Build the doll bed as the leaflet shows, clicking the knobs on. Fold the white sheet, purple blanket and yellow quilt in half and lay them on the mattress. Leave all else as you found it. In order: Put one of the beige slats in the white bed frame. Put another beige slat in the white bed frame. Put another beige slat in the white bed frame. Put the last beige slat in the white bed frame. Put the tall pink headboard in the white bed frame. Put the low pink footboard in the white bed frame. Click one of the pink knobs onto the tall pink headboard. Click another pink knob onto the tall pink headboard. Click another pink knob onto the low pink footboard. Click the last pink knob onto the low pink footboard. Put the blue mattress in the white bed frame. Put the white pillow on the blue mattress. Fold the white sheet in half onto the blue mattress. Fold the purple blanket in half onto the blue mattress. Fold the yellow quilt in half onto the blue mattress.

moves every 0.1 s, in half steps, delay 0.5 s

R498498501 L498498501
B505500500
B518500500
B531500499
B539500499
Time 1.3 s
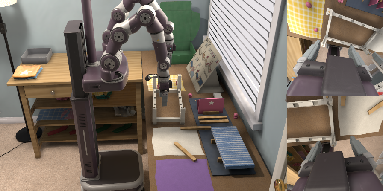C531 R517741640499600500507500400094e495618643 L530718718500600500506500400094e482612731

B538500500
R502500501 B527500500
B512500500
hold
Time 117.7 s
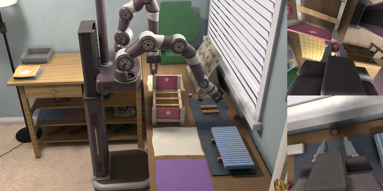C531 R614760652567574501502500400055e537660651 L508742732500600500400500493024e498615734

hold
L500502500
L498504499
L498508501
hold
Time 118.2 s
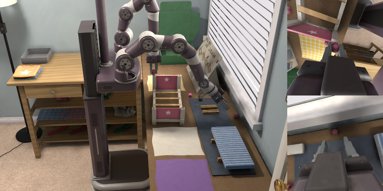C531 R614760652567574501502500400055e537660651 L508742732500600500400500493024e498615734

hold
hold
hold
hold
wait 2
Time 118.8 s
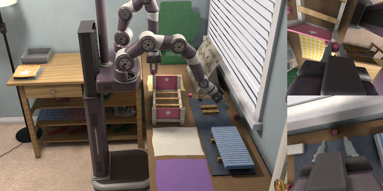C531 R613760652567574501502500400055e537660651 L508742732501600500400501493024e497616735

hold
hold
L498498499
hold
L498500501
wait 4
L499498498e499502498
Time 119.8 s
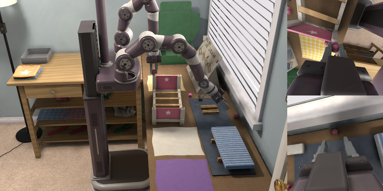C531 R614760652567574501502500400055e537660651 L508742732500600500400500493024e497615734

Le497502497
L499500498e494504498
L498502499
L498498499
hold
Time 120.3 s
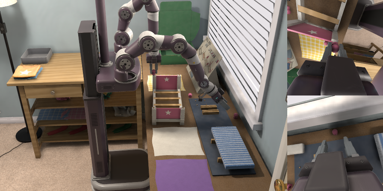C531 R614760652567574501502500400055e537660651 L508742732500600500400500493024e497615735

hold
hold
hold
hold
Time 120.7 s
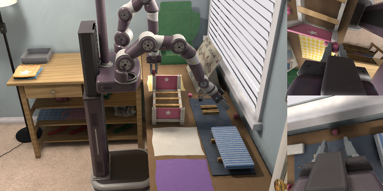C531 R614760652567574501502500400055e537660651 L508742732500600500400500493024e496616734

hold
L500500500
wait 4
L498502501
L498504501
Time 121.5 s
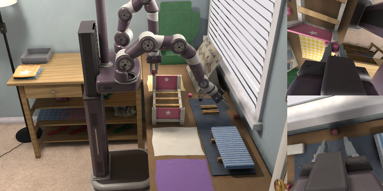C531 R614760652567574501502500400055e537660651 L508742732500600500400500493024e496616734

L498504501
L498504501
L498502501
hold
L498502501
L498504501
L498504501
